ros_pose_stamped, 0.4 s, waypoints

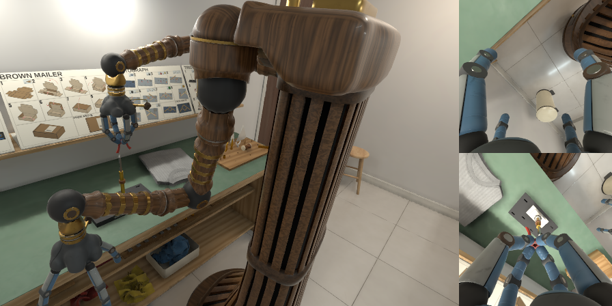R 569 207 339, -1 -1 -100, 16 99 -1, 13, tips 0 -17 178, 15 -1 179, 0 15 178, -15 -1 179. L 305 550 67, 0 0 -100, 0 -100 0, 195, tips 0 110 179, 110 0 179, 0 -110 179, -110 0 179. Base. Camera -283 774 791, 47 -76 -45, -82 -56 10
right_pose: {position: {x: 0.5688, y: 0.2070, z: 0.3394}, orientation: {x: -0.080, y: -0.997, z: 0.005, w: 0.003}}
right_gripper: {position: 0.0128}
right_thumb: {thumb_x: 0.0000, thumb_y: -0.0171, thumb_z: 0.1781}
right_index: {index_x: 0.0154, index_y: -0.0005, index_z: 0.1786}
right_middle: {middle_x: 0.0002, middle_y: 0.0153, middle_z: 0.1780}
right_ring: {ring_x: -0.0150, ring_y: -0.0005, ring_z: 0.1789}
left_pose: {position: {x: 0.3053, y: 0.5502, z: 0.0667}, orientation: {x: -1.000, y: 0.000, z: 0.001, w: 0.001}}
left_gripper: {position: 0.1954}
left_thumb: {thumb_x: 0.0000, thumb_y: 0.1097, thumb_z: 0.1789}
left_index: {index_x: 0.1098, index_y: 0.0000, index_z: 0.1788}
left_middle: {middle_x: 0.0000, middle_y: -0.1098, middle_z: 0.1788}
left_ring: {ring_x: -0.1098, ring_y: 0.0000, ring_z: 0.1788}
base: {forward: 0.0000, left: 0.0000, turn_left: 0.000}

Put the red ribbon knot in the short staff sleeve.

right_pose: {position: {x: 0.5711, y: 0.2251, z: 0.3228}, orientation: {x: -0.079, y: -0.997, z: 0.001, w: -0.001}}
right_gripper: {position: 0.0000}
right_thumb: {thumb_x: 0.0000, thumb_y: -0.0082, thumb_z: 0.1736}
right_index: {index_x: -0.0006, index_y: 0.0005, index_z: 0.1687}
right_middle: {middle_x: 0.0002, middle_y: -0.0037, middle_z: 0.1660}
right_ring: {ring_x: 0.0025, ring_y: -0.0003, ring_z: 0.1683}
left_pose: {position: {x: 0.3055, y: 0.5496, z: 0.0667}, orientation: {x: -1.000, y: 0.000, z: 0.001, w: 0.001}}
base: {forward: 0.0000, left: -0.0001, turn_left: 0.000}
